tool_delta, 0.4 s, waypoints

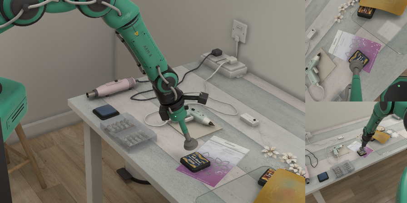R 144 870 1225, 35 92 18, -12 23 -97, 40. Camera 1702, 2 51 86, 100 -3 0

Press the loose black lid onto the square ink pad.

R504503501499500500500
